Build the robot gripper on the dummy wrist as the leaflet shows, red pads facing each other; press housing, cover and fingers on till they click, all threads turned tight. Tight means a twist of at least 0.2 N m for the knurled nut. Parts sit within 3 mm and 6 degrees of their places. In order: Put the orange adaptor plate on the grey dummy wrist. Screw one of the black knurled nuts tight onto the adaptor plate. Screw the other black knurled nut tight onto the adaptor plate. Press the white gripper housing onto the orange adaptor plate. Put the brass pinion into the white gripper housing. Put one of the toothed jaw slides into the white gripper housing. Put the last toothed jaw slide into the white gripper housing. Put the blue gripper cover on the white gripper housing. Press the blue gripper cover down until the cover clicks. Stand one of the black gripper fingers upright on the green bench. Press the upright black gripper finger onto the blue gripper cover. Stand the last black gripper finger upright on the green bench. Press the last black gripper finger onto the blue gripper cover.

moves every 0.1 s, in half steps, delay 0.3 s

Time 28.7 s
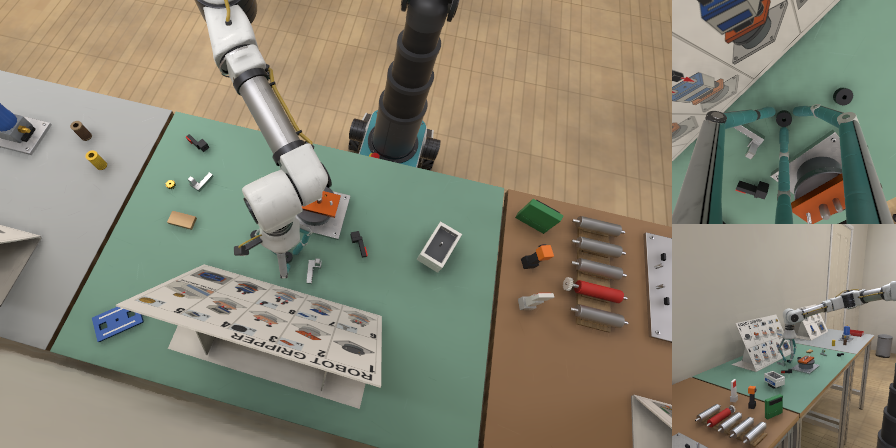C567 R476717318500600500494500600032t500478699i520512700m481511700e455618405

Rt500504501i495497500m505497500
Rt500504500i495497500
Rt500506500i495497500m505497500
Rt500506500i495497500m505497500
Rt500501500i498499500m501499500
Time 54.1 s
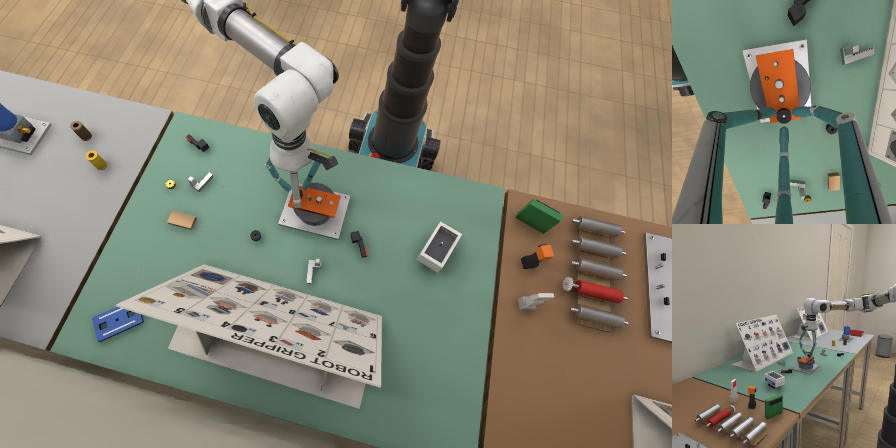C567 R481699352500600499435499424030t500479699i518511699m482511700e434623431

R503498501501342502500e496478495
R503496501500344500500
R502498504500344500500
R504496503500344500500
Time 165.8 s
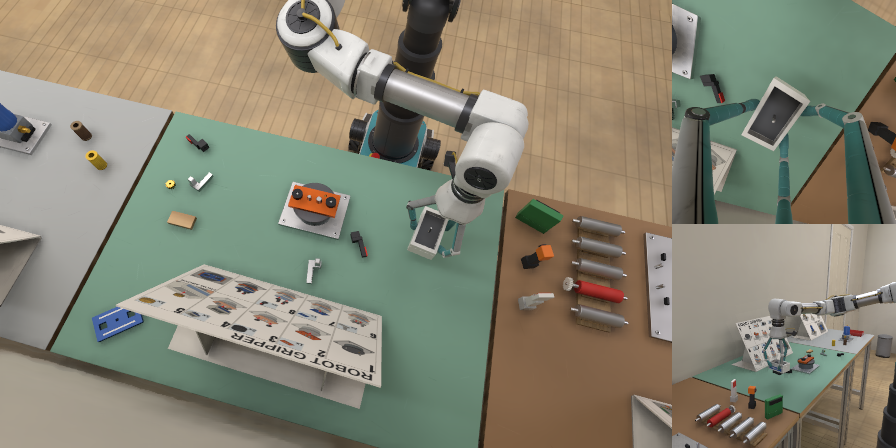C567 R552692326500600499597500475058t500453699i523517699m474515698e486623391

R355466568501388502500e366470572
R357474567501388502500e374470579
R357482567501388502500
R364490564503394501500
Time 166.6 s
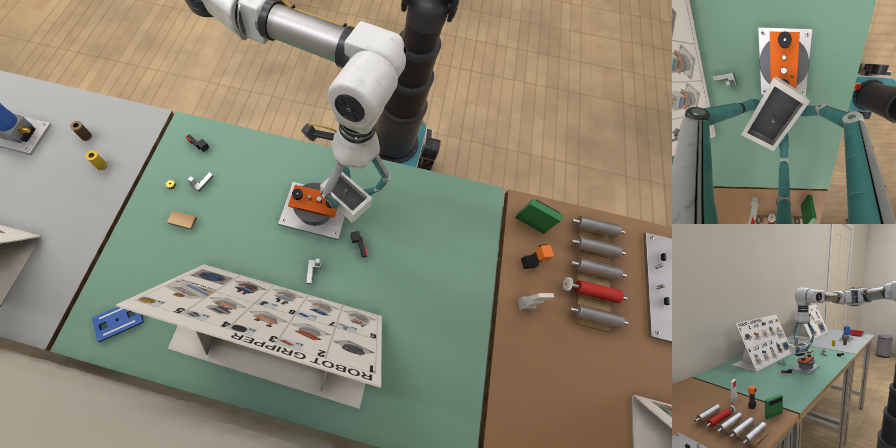C567 R506683347501600500558500582058t500453699i523517699m474515698e443614415

R463522520501468502500i494481496m500488499
R483518510501482502500
hold
hold
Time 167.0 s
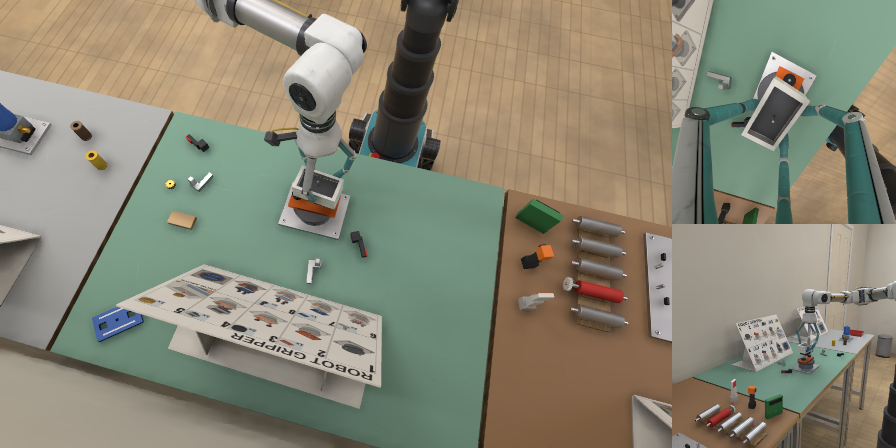C567 R493687352500600500528500596058t500453699i523517699m474515698e436614424

hold
hold
hold
hold
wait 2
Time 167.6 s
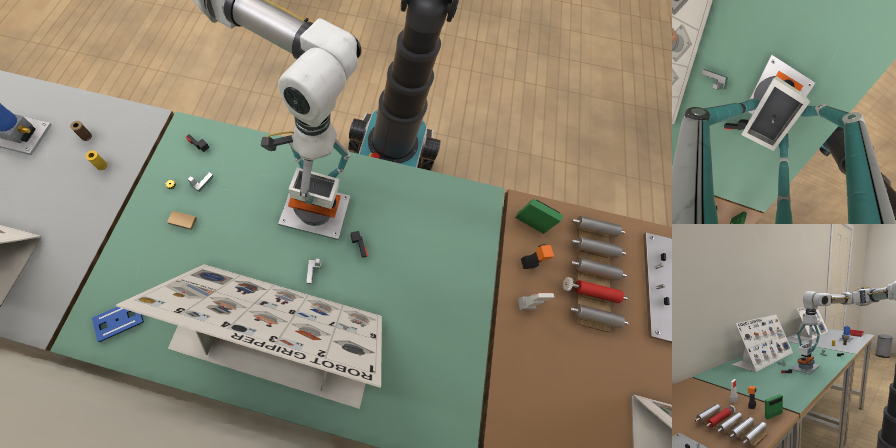C567 R492688353500600501525500597058t500453699i523517699m473515699e436614424

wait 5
R503496501
R501500502497496499500
R501502502496494497500
R499506503
R499506503499496498500
R501508502
R503508501500498500500
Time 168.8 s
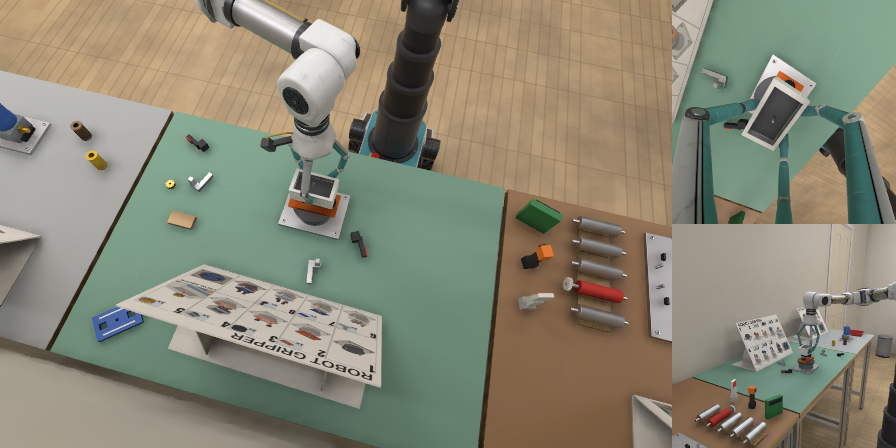C567 R492689353501600499522500597058t500453699i523517699m473515699e435615425

R503508501
R503508501
R503510501
R503510501
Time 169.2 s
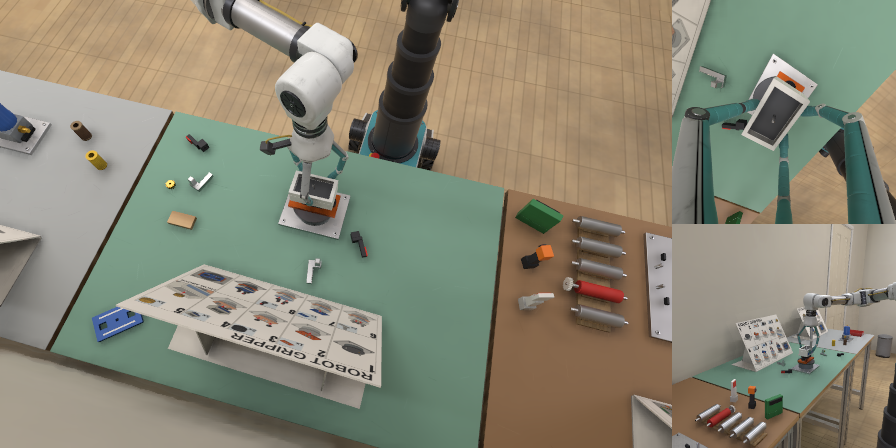C567 R492691353501600500521500598058t500453699i523517699m473515699e435616426

R503510501
R503508501
R503508501
R503494501
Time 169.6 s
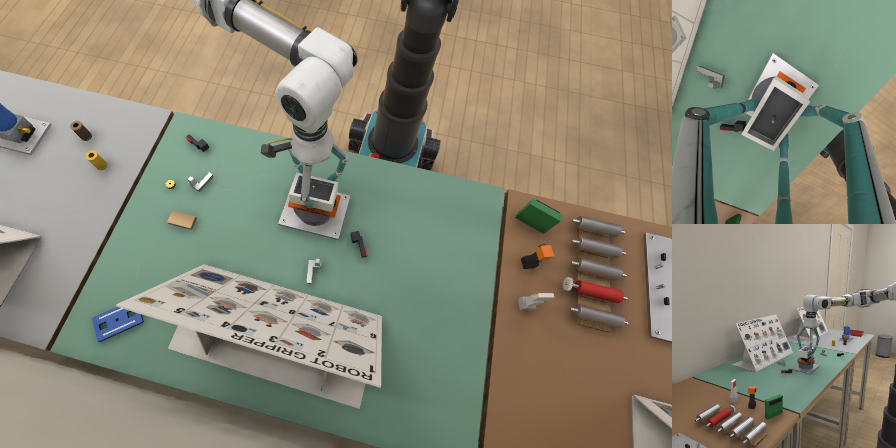C567 R492694353501600500521500598058t500453699i523517699m473515699e435617426

R503494501
hold
hold
hold
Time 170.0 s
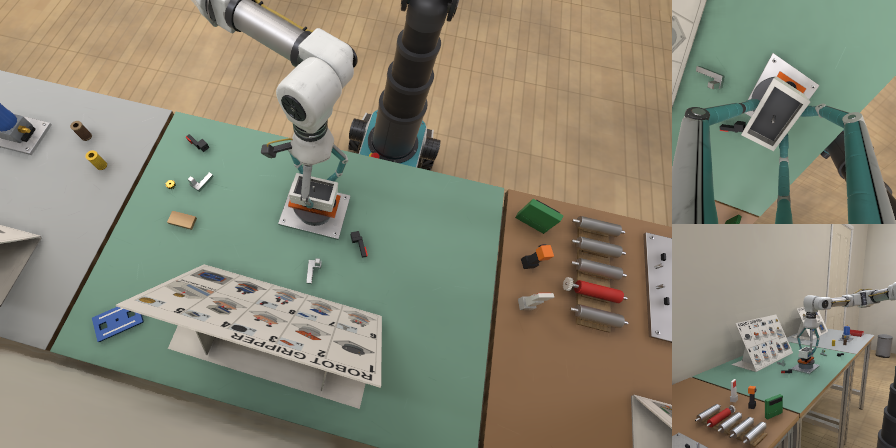C567 R492694353501600500521500598058t500453699i523517699m473515699e435617426

hold
R503498501t500539490i483474491m512481494
R503504501t500553483i468465482m528472486
R503510501t500554483i467464481m528471486
R504514503t500546487i469462482
R504520503i470461482m525471488
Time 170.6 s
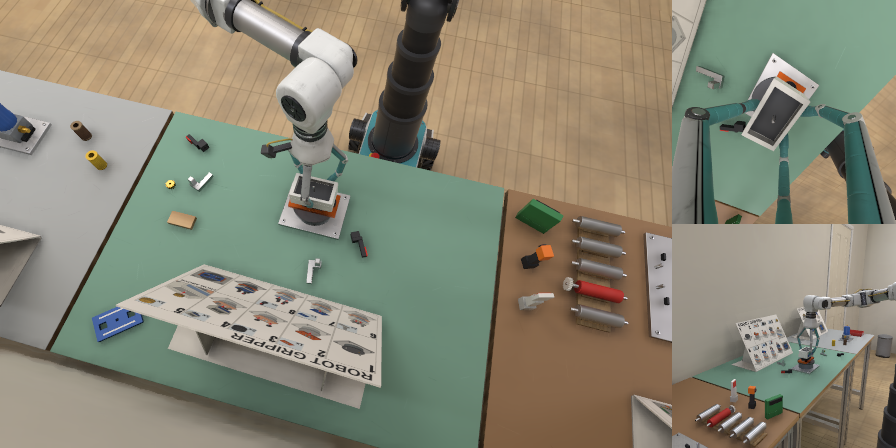C567 R492694353501600499521500598056t500455698i521518698m475516698e435617426

R504522503i472461482m524471488
R503524501i474461483m523471489
R503526501t500546488i461471479m539476482
R503526501
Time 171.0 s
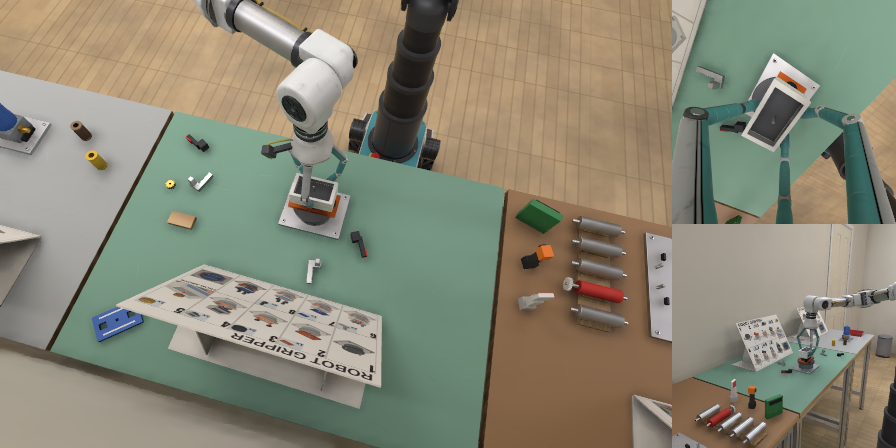C567 R492694353501600499521501598054t500454698i519517697m476515697e435617426

R502526504
R503522507i482469488m518471489
R503524507t500543490i479471486m522474488
R503526505
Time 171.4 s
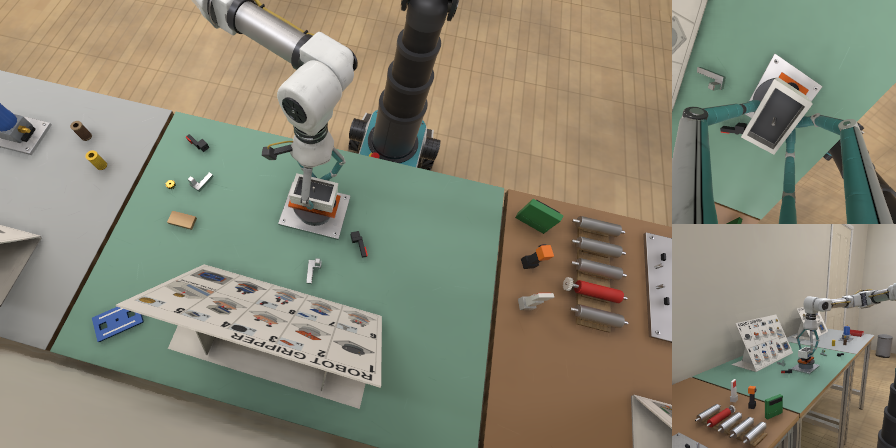C567 R492696352501600498521502598042t500456697i503519693m492518693e436618426

R503528505
R503528505
hold
R503528505
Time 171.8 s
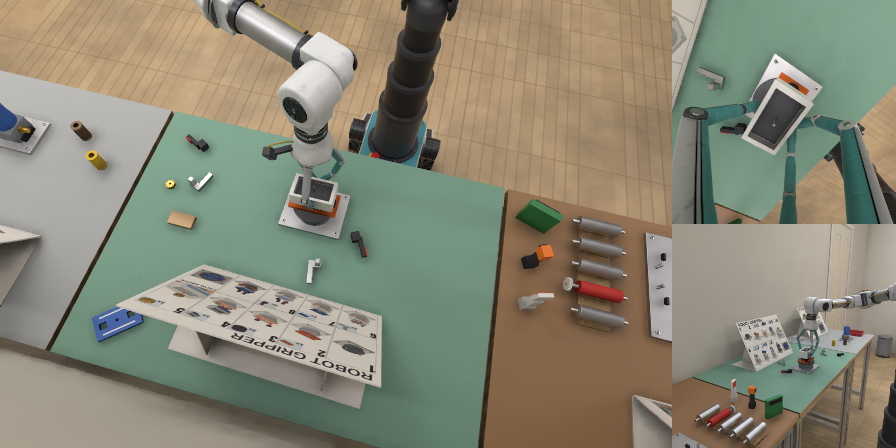C567 R492696352501600497521503598042t500456697i503519693m493518693e435619426

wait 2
R503516505t500524496i487486494m513487495
R503502505t500502500i499498500m501499500
R503500505t500499500i501500500m499500500
R503498505t500499500i502500500m499500500
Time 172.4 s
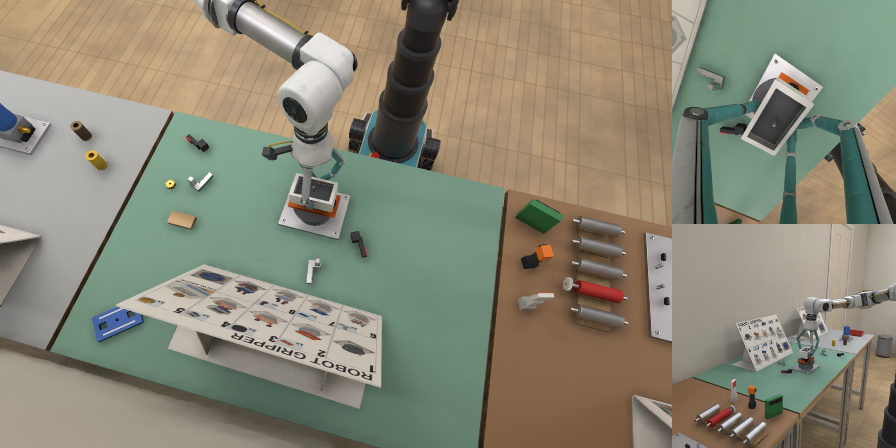C567 R492696352501600497521503598042t500456697i502519693m493518693e435619426

R503496505t500499500i502501500m498500500
R504492505t500499500i502501500m498501500
R504486503t500493501i517503503m484504503
R504478503t500486501i530506505m472507504
